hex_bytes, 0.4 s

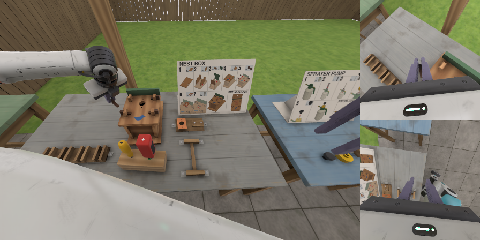R 340 236 132, 0 100 0, 2 0 -100, 40. L -319 372 418, -43 83 36, 65 0 76, 11. Base. Head 17 52. Camera 563, 0 78 62, 100 0 0

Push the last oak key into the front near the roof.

800800800800800800AF48808AD854A0480A4EFFFF800800800800800
